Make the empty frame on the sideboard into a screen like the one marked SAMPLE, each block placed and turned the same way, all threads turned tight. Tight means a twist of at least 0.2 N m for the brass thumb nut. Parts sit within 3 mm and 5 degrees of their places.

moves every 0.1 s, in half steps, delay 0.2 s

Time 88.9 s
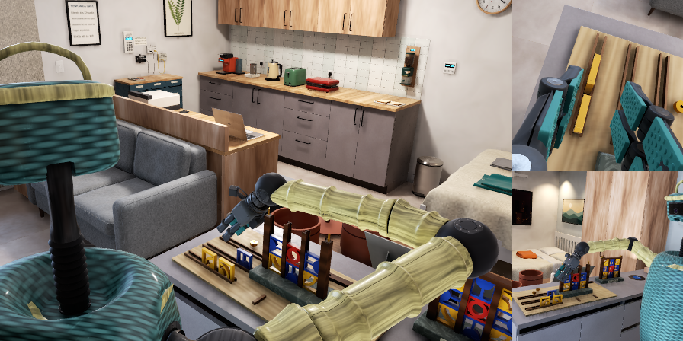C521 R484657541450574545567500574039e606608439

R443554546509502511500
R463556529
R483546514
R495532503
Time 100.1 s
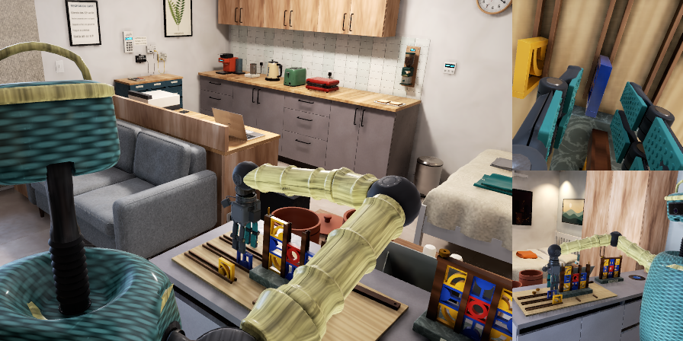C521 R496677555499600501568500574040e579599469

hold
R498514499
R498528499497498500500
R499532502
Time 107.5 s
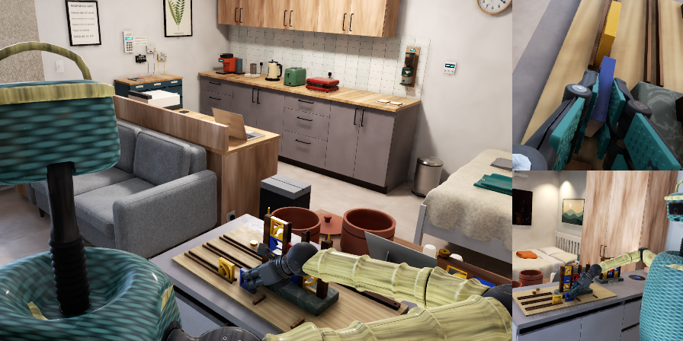C521 R503688523444564552568500574011e620627411

R493482505481500479500
R492494506473500470500
R491500508466500463500
R491500508463500460500
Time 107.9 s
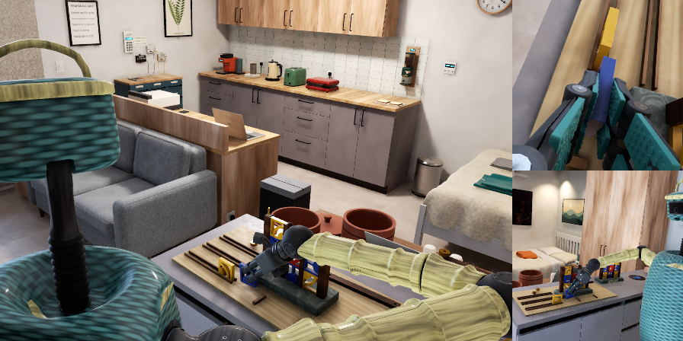C521 R502683524451574545568500574011e619623415

R491500508462500458500
R492498506462500458500
R492498506462500458500
R492498506462500458500
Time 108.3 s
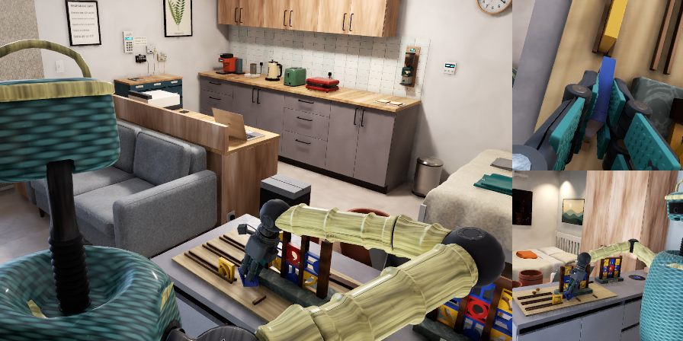C521 R501683525475594522568500574011e609611434

R491498508464500459500
R491498508464500459500
R494496508464500459500
R494498508462500458500
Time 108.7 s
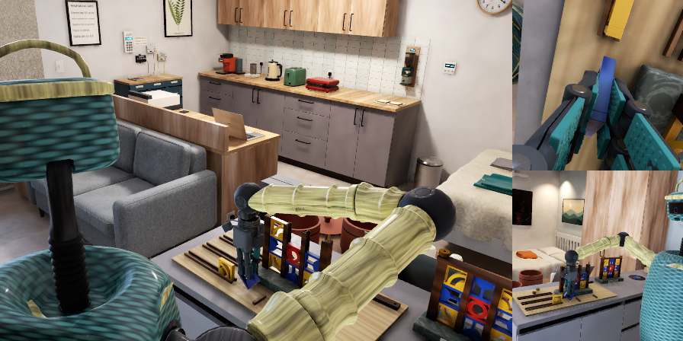C521 R499683527504600495568501574011e592599455

R492498506464500459500e400486578
R491498508467498462500e399486569
R492500506472498465500e400472556
R493508505478500473500e408464543
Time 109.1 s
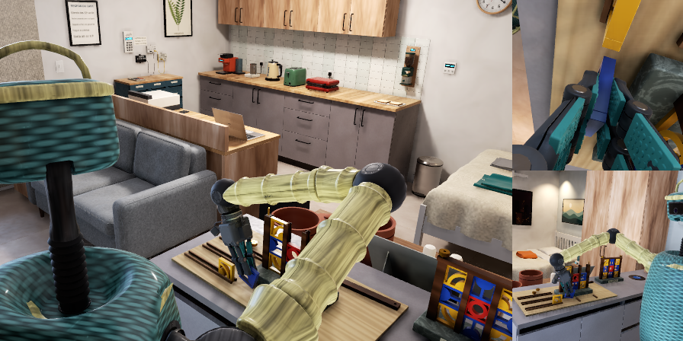C521 R498683528532590469568501573011e572593473

R496518502486500483500e430472530
R499522502494500492500e455480517
R500518500e478490507
R501510498500500500500e492498504
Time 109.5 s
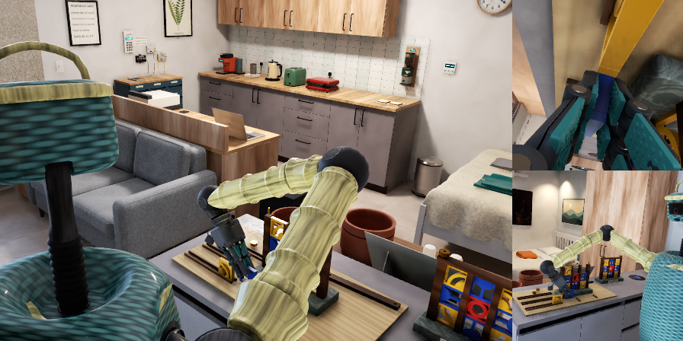C521 R497685529547577457568500574011e553587483

hold
hold
hold
R500504500
R500508500
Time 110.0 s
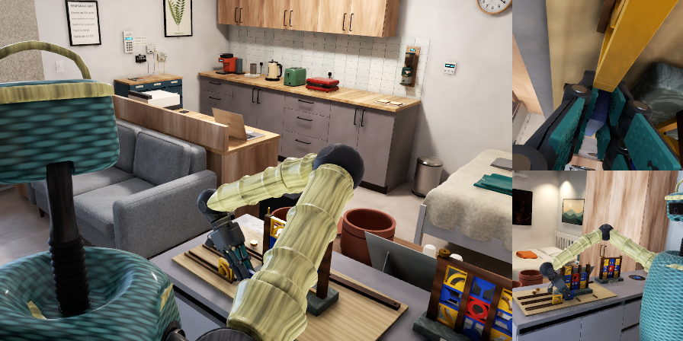C521 R497687529547577457568500574011e550586484

R498510499
R498510499
R500510500
R500510500
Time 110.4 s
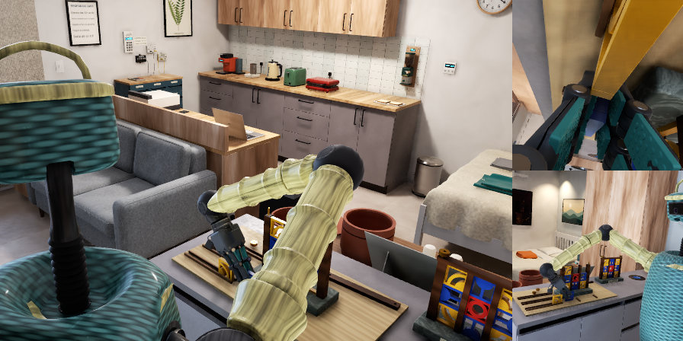C521 R497689529547577457568500574011e550587484

R500498500
hold
hold
hold
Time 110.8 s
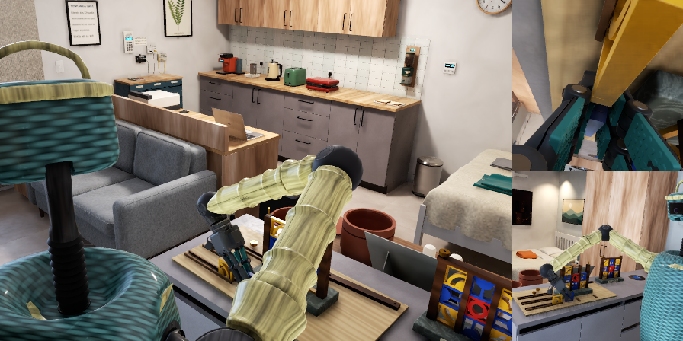C521 R497690529547577457568500574011e550587484

hold
hold
R500500500500500500529
hold
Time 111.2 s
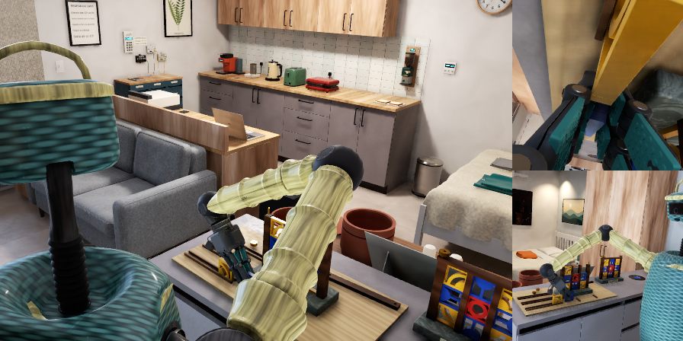C521 R497689529547577457568500574011e550587484

hold
hold
R500500500503500503500
R501500498508500509500
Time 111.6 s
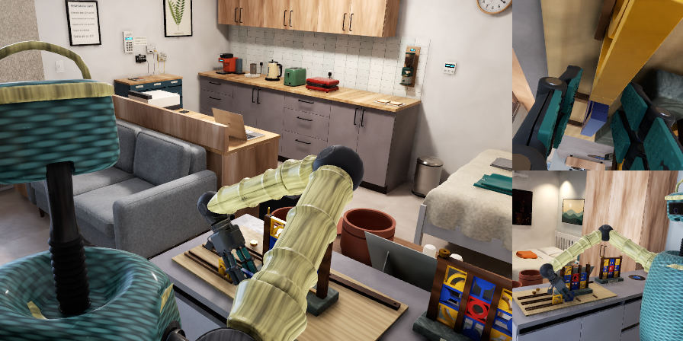C521 R497690529547577457568500574040e550587484

R504500495517500520500
R506502492528500532500
R508502491537500540500
R509502489539500544500
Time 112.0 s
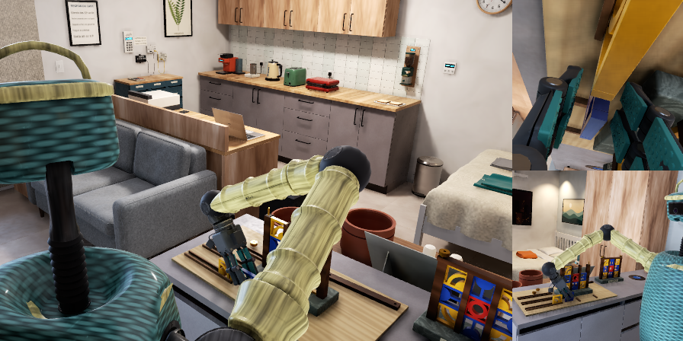C521 R497690529541583463568500574040e556586481

R508500491539500544500
R506500492539500544500
R506500492539500544500
R506500492541500545500
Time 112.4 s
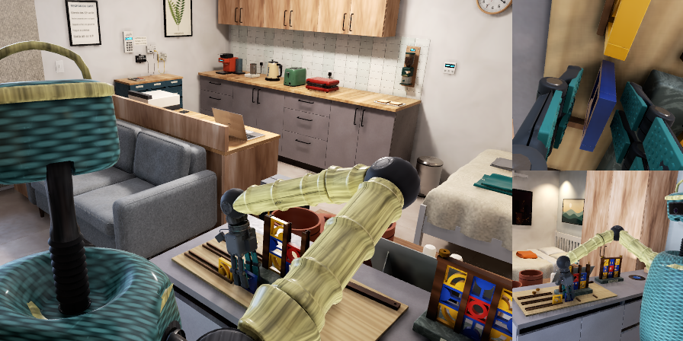C521 R499690527513598488567500574040e579588464

R508500491539500546500
R508498491538500545500e593576390
R506498492539500544500e585584391
R508498494541500545500e572582391
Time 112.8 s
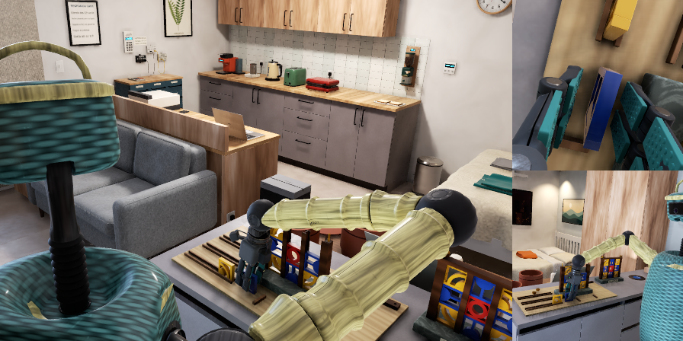C521 R501690526482597517567499574040e600598443

R506498492538500542500
R506498492531500537500
R505498494524500528500
R503498497516500519500
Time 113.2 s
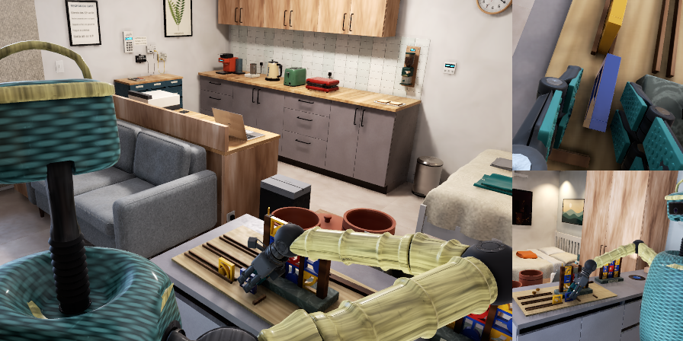C521 R503690524454578542567500574040e615614421

R500500497509500511500
R498500499
R500500500502500501500
hold
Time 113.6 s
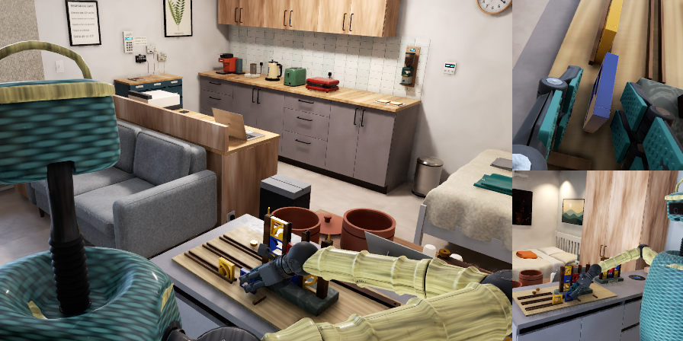C521 R504689523444565551567500574040e619621412

hold
R497498503
R496496507500500500460
hold
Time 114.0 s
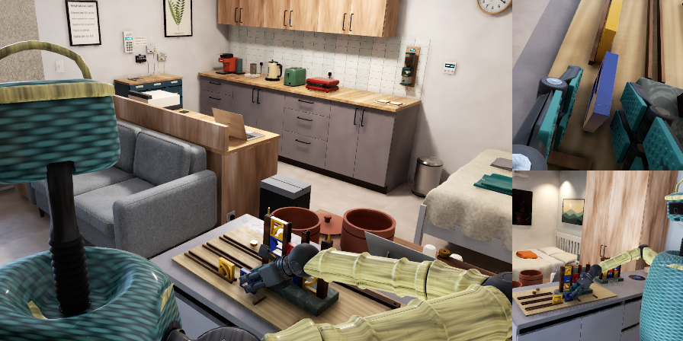C521 R504689523443564552567500574040e619621411

hold
hold
hold
hold
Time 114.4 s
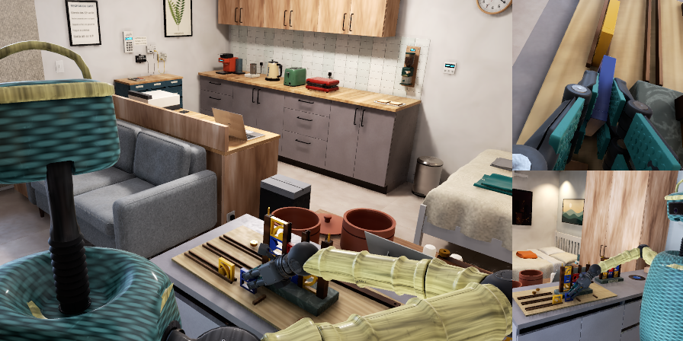C521 R504689524443564552567500574011e619621412

R497482500
R497468500498500499500
R497468500492500491500
R496478502485500484500
R492488506475500474500
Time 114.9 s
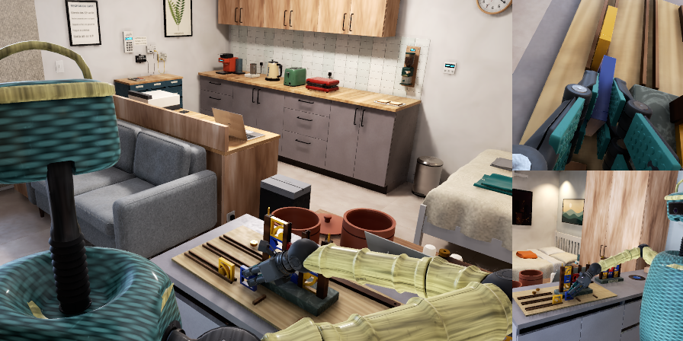C521 R504685524443564552567500574011e619620412

R491498508467500464500
R492500509464500459500
R491500508464500459500e440434596
R492500506464500459500
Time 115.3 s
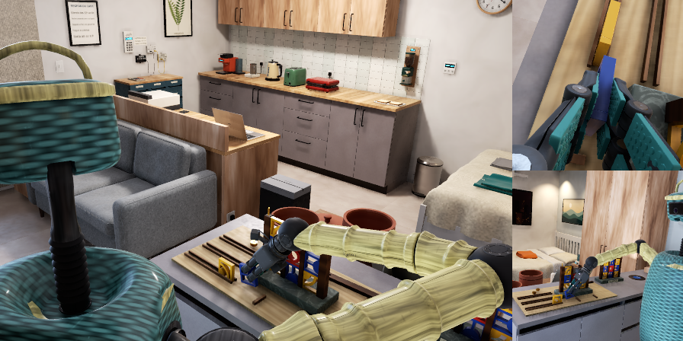C521 R502683525456581539567501574011e614609422

R492500506462500458500
R492500509464500456500
R491498508464500456500
R492498506464500459500
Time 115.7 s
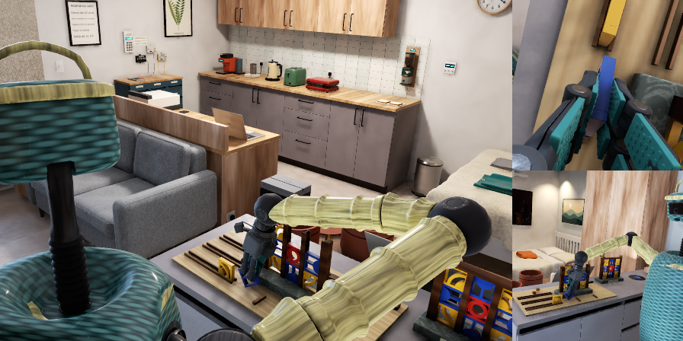C521 R501683526483597515567501574011e600596443

R492498506464500459500
R492498509462498458500
R491498508462498458500
R489496507466500460500
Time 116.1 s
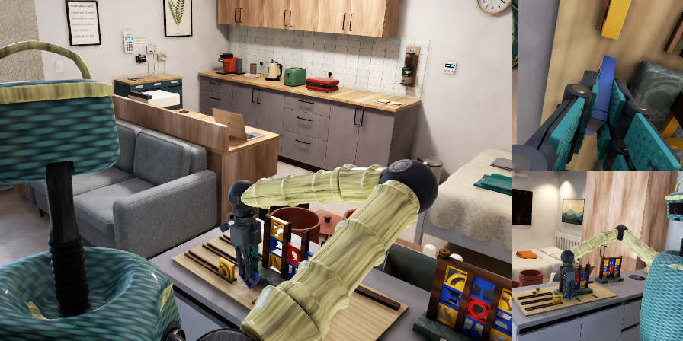C521 R500683527512599488568500574011e579585462

R492498506470500464500
R495506506476500472500
R496516505481500479500
R497522500489500488500
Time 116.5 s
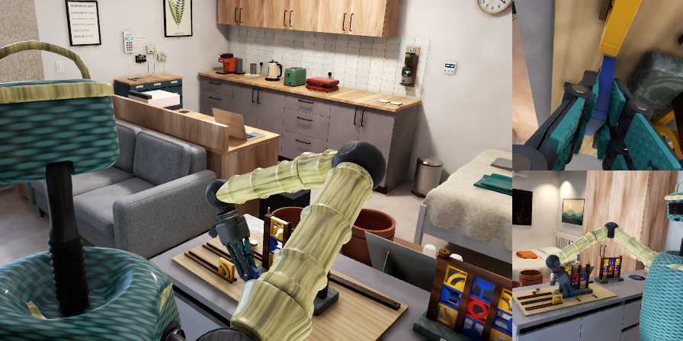C521 R498683529539585464567500574011e558582478

R500524500
R500514500
R500504500
hold
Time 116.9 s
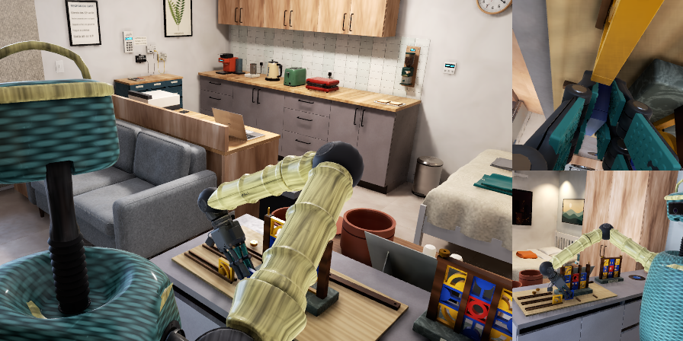C521 R497687530547577457567500574011e549585484

hold
R500502500
R500506500
R498510499
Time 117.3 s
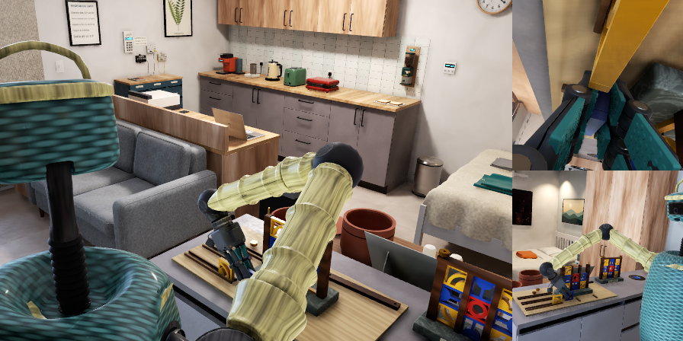C521 R497688530547578457567500574011e549585484

R498510499
R500510500
R500500500
hold
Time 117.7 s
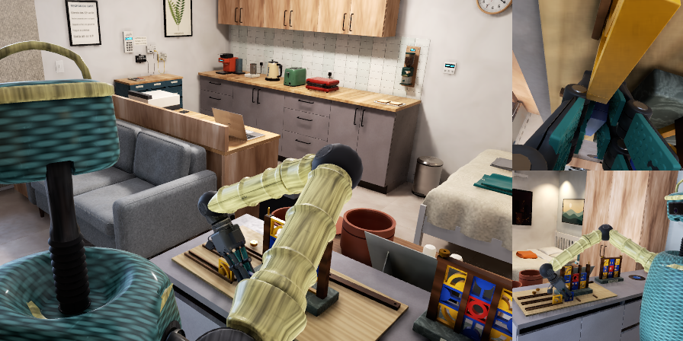C521 R497689530547577457567500574011e549586484

hold
hold
hold
hold
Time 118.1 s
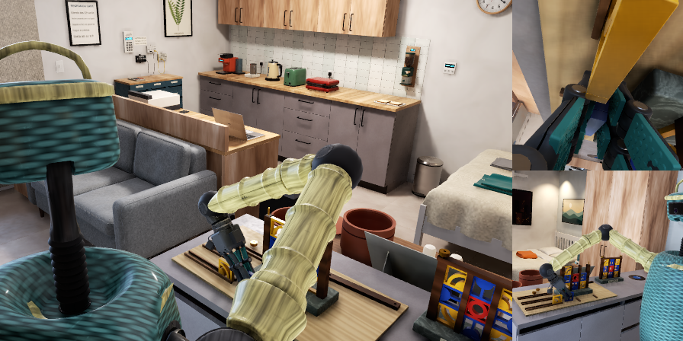C521 R497689530547577457568500574011e549586484

R500500500500500500529
hold
hold
hold
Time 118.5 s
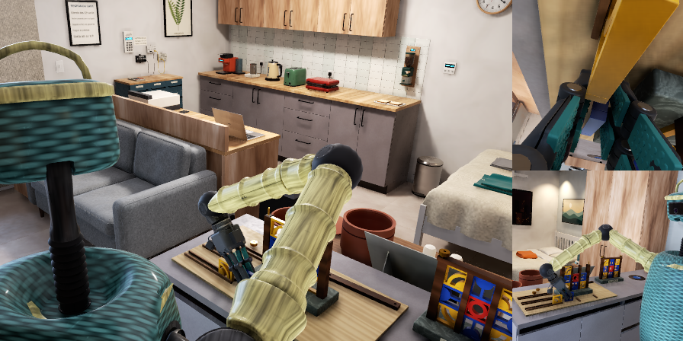C521 R497690530547577457567500574027e549586484

hold
R498498499503500503500
R498496499509500511500
R501494498520500522500
R504492495530500533500
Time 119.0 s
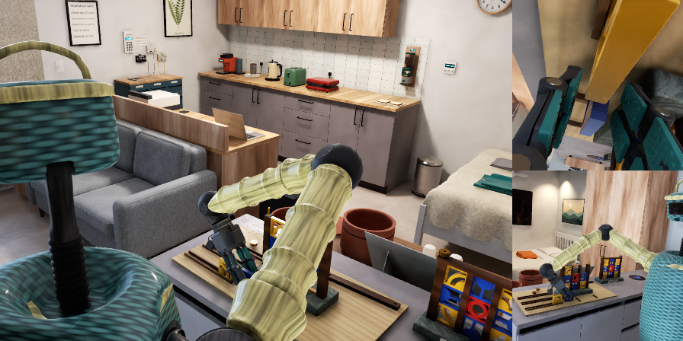C521 R497689530546578458567500574040e550586484

R504490495536500538500
R504488495538500542500
R503488497539500544500
R503488497541500545500
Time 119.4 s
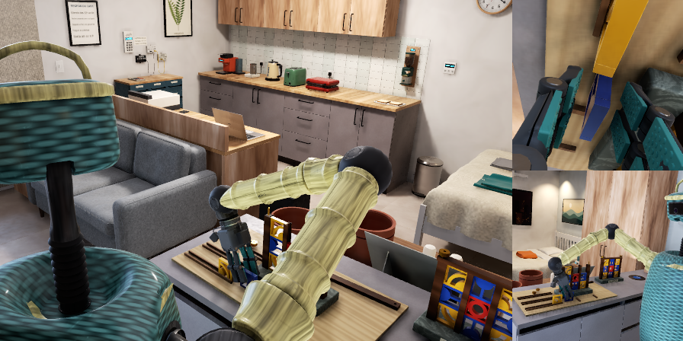C521 R498688529528593475567500574040e566584473

R503488497541500545500
R503486497541500545500
R503486497538500545500
R501486496538500545500
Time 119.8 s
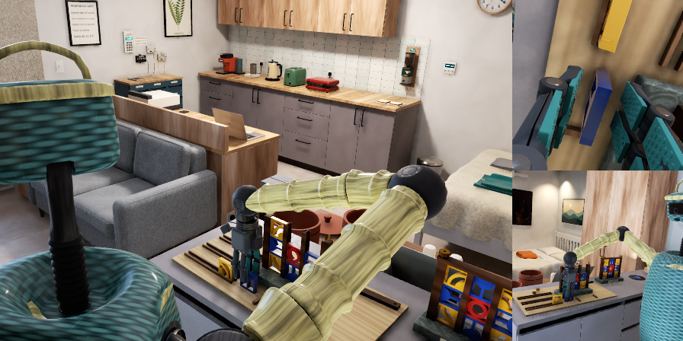C521 R498685529497600504567499574040e589589454

R503486497541500545500
R503486497541500545500e574584400
R501486496536500541500
R503490497531500534500
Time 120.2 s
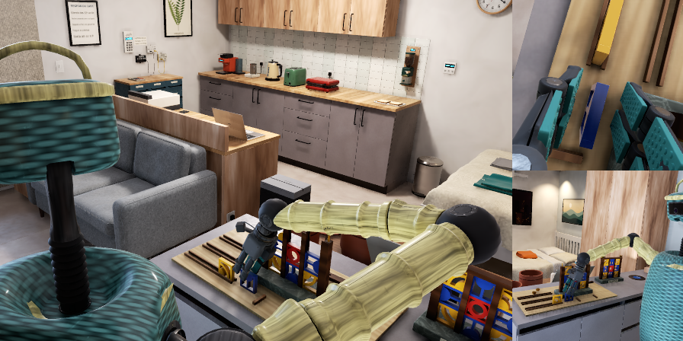C521 R499682528466588532567500574040e607601433

R501490498525500526500
R498494499516500519500
R498496499509500511500
hold
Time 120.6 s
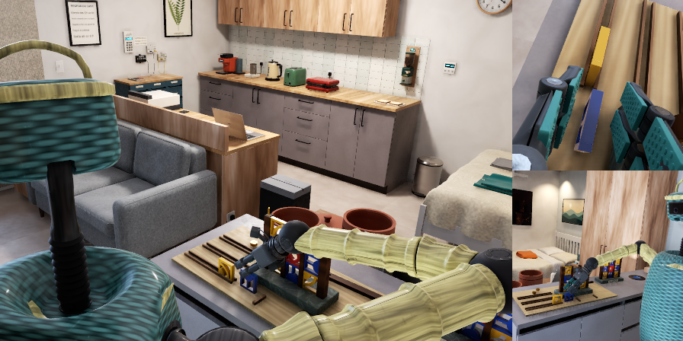C521 R500679528446568550568499574040e616614418

hold
hold
hold
hold
R497500500
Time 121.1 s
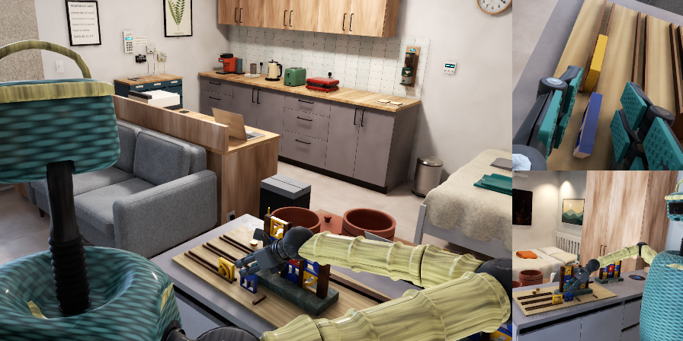C521 R500679527443563553568499574040e618616416

hold
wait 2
R499506502
R497512503499498502500
R496512505
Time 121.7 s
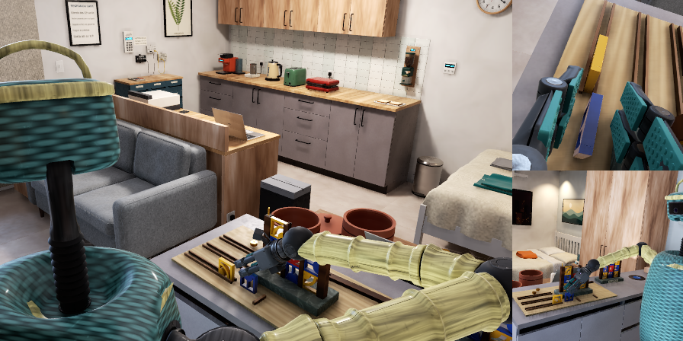C521 R500679527443563553568500574040e617616416

R497510503
hold
hold
hold
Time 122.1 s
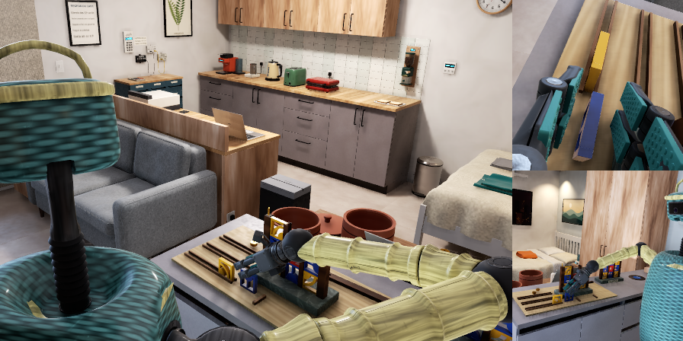C521 R499682528442563552567501574040e617617417

R499500502500500500460
hold
hold
hold
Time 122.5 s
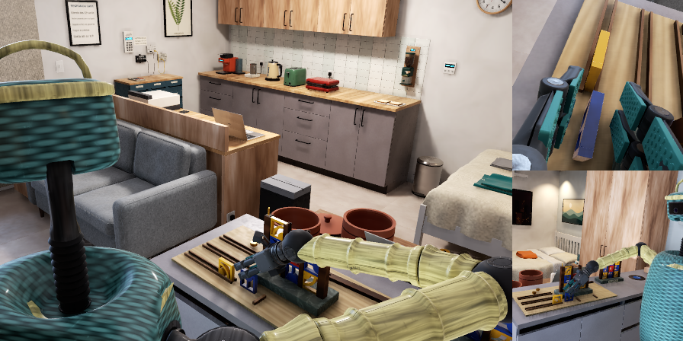C521 R499682528442563552567500574032e617617417

hold
hold
R498488499
R498472499
R500444500
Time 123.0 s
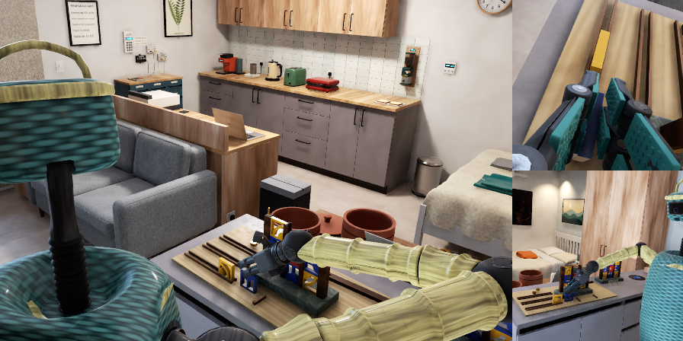C521 R499682528442563552567500574011e617617417

R500414500
R503396500
R510390501
R520390501e504484474
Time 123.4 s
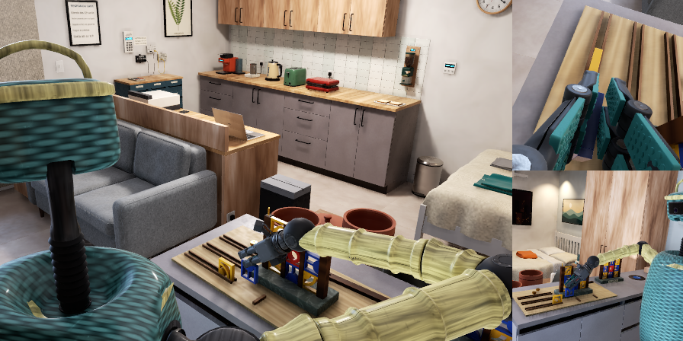C521 R500670528442563552567500574011e617613415

R531394503
R546402502
R561408502
R571416503
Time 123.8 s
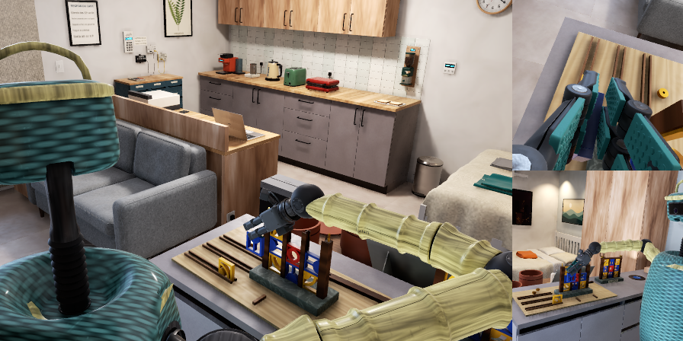C521 R504647528442563552567500574011e618609409

R576420504
R573430504
R566444503
R553474503
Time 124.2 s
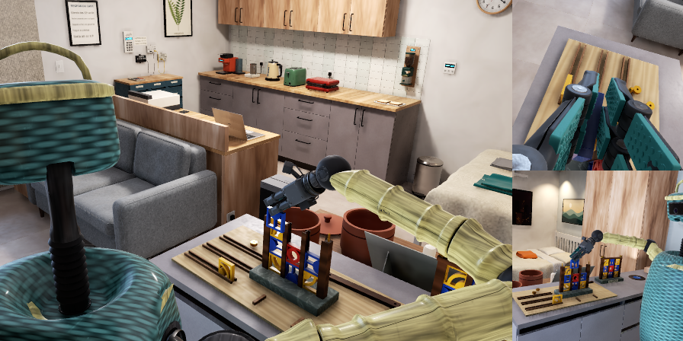C521 R519628528442563552567500574011e620609401

R536512501
R519536503
R506534502
R500522500
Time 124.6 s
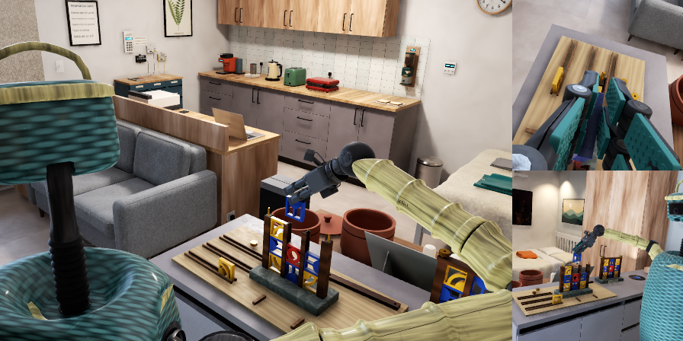C521 R531622529442563552567500574011e621611396

R498510499
hold
hold
R500500503
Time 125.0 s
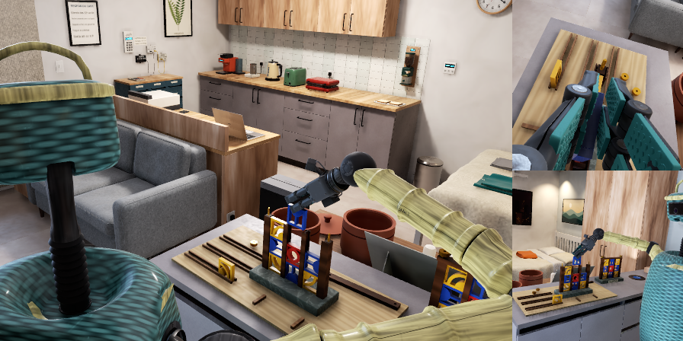C521 R532627529442563552567500574011e622613395

R502502504
R503504505
R502506504
R499508502
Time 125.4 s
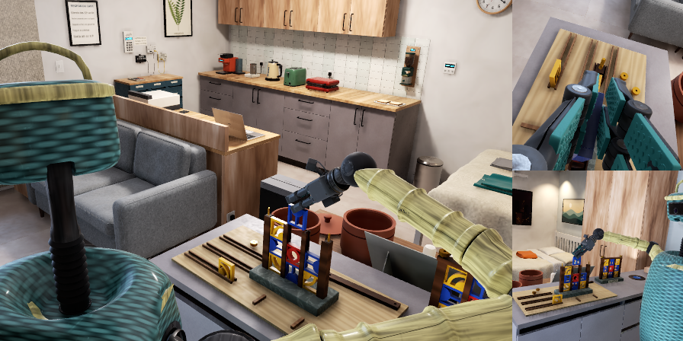C521 R532628529442563552567500574011e622613395

R497508500
R498506499
R498506499
R498508499
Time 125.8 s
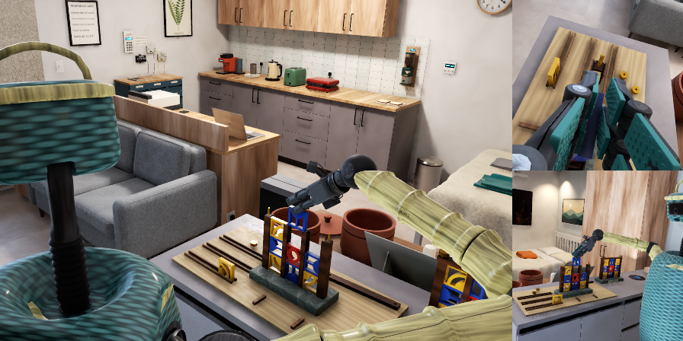C521 R533630530442563552567500574011e622613395

R498508499
R497506500
hold
hold
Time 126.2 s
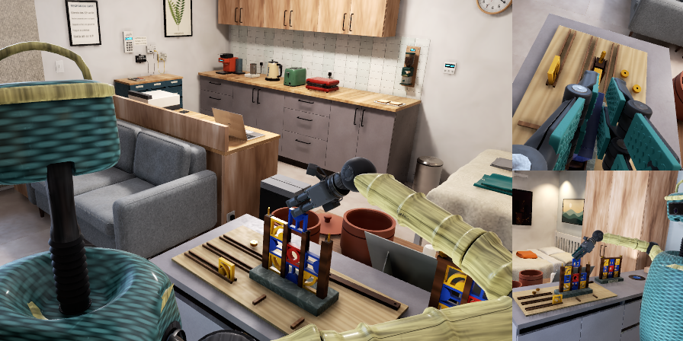C521 R533631530442563552567500574011e622614395

R498500499
hold
hold
R499502502
R497516500
